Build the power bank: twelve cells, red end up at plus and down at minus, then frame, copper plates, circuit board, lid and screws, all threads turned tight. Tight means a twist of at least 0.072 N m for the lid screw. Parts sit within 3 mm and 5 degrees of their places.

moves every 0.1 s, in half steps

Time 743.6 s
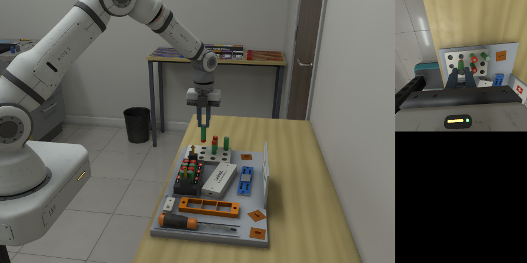C526 R505628529500600500599500486017e446518479

R476432423
R473452407
R469470400
R469480395
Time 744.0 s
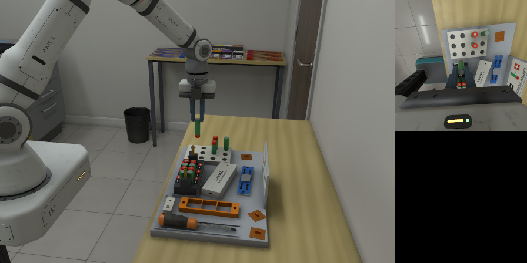C526 R499617511501600501599500486017e438504467

R469500400
R472528411
R479554434
R490568465
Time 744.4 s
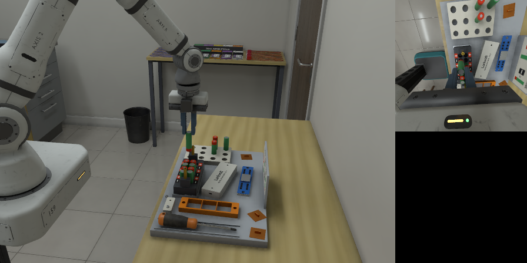C526 R493622493500600501599500486017e435499458

R497562489
R500546500
R498524499
R498508499
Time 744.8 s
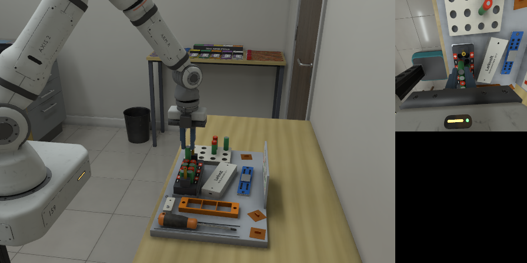C526 R493632491500600500599500486017e440503461

hold
hold
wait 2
R501504498
R501508498
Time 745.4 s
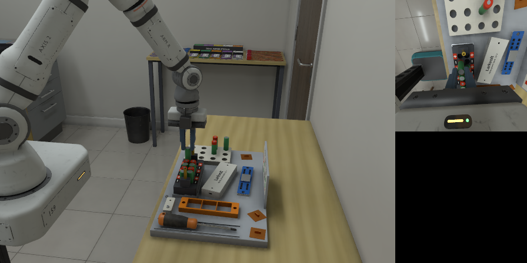C526 R493633491500600500599500486017e440504461

R501514498
R500520500
R500528500
R500532500
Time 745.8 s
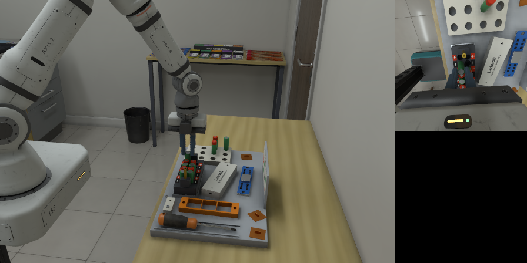C526 R493638491500600500599500486017e443506462

R500526500
R500516500499500502511
R500508500
hold
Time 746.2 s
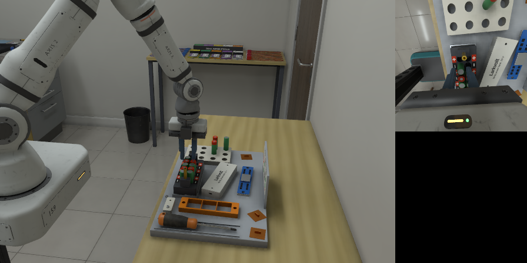C526 R493641491499600500599501486028e445508464

hold
hold
hold
hold
R500484500
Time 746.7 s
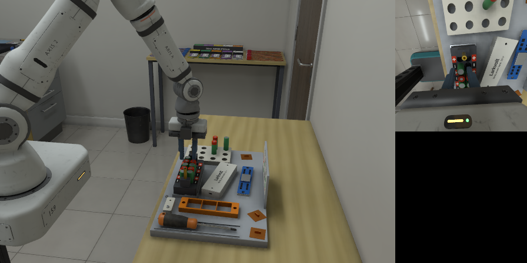C526 R493641491499600500599501486028e445508464

R504466506
R521452526
R539450548
R556472568
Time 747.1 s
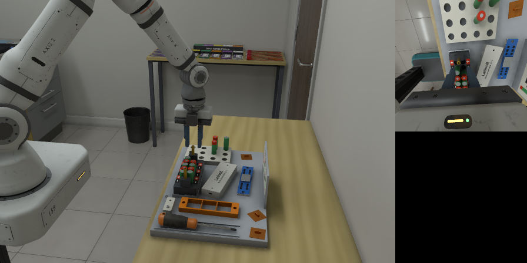C526 R498631498499600500599501486028e443506464

R565498580
R569514585
R571518586501500498500
R569516585
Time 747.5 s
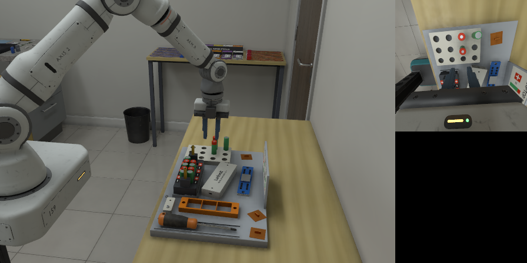C526 R513634515499600500599500486028e451518473

R566516582
R558516573
R549516562
R531516540
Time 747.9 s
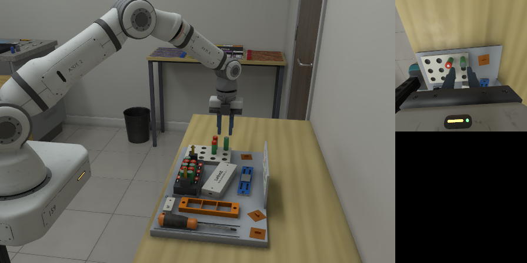C526 R525637530500600500599500486028e458533481

R515518518
R505512504
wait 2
R498500499
hold
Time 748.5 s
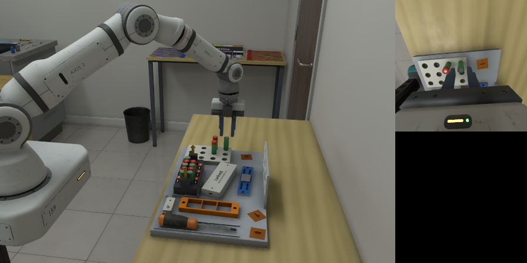C526 R526639531500600500599500486028e460537483

hold
hold
R498506499
R499512497
R499516497
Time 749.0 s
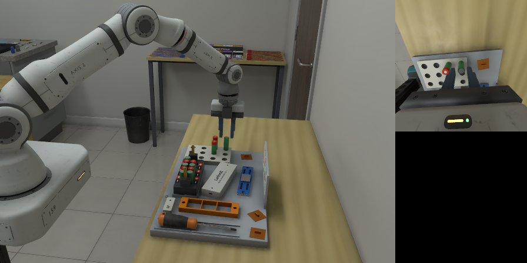C526 R526641531500600500599500486028e460537483

R499512497
R498506499
hold
R500500500500500500486
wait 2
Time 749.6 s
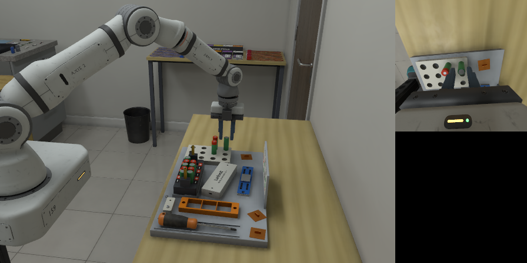C526 R526642531500600500599500486028e460538483

hold
hold
hold
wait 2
R500496500500500500496
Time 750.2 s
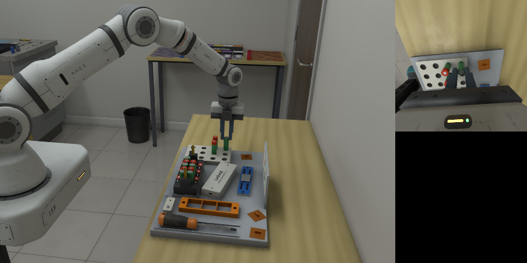C526 R526642531500600500599500486017e460538483

R500484500
R500466500
R496438494
R488416484
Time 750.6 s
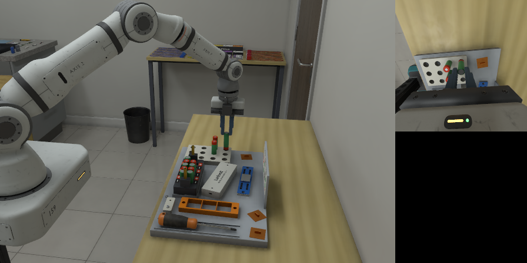C526 R525635530500600500599500486017e459534482

R476410465
R463424444
R450452427
R443478416
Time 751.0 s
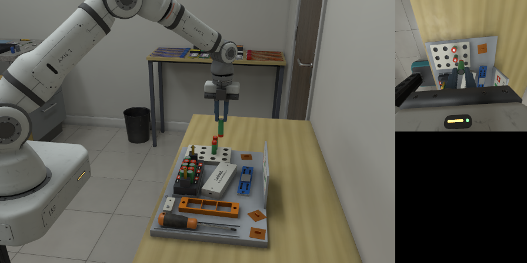C526 R518620520500600500599500486017e450518473

R440500411
R440512411
R440518413
R441522416500502500500
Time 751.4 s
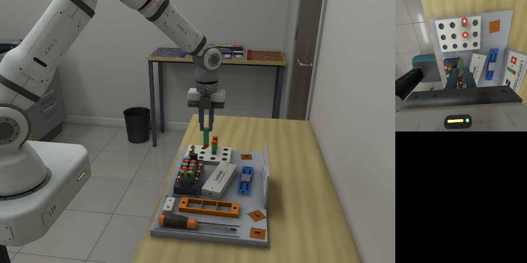C526 R505622501500600500599500486017e443506464

R453534432
R469546454
R484542478
R494530492
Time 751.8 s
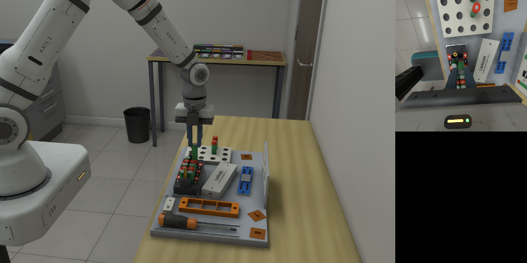C526 R498630491500600500599500485017e442504460

R499514497
hold
hold
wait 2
R500502500
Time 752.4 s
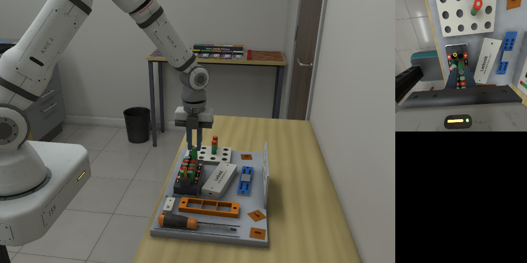C526 R498632491500600500599500485017e443505461

R499508497
R499512497
R500516500
R500522500
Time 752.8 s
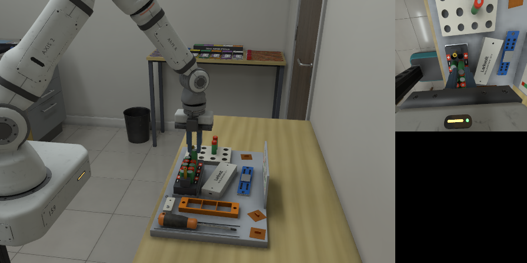C526 R498634490500600500599500485017e444506461

R500526500
R500522500
R500516500500498500511
R500508500
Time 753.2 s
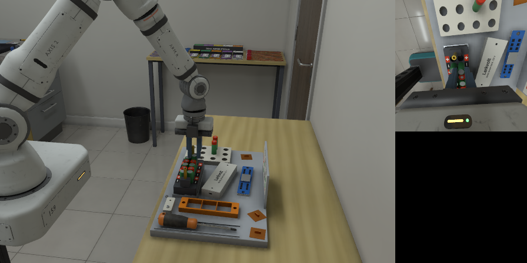C526 R498639490500600500599500486017e446509463

R500502500500500500500
hold
hold
hold
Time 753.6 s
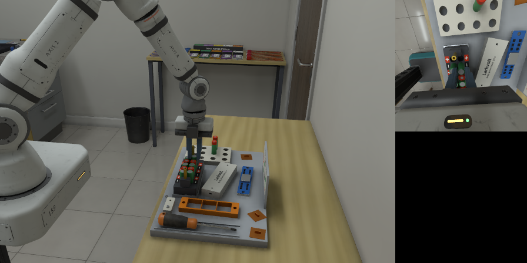C526 R498639490500600500599500486021e447509463

hold
hold
hold
hold
R501486503
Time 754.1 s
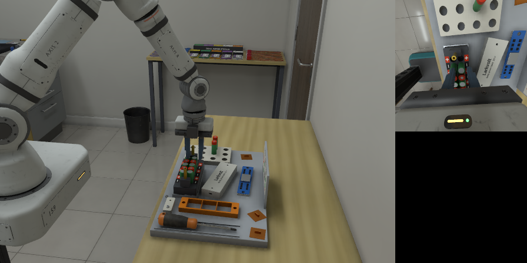C526 R498639490500600500599500486028e447509463

R504470508
R515458532
R530460558
R541478582
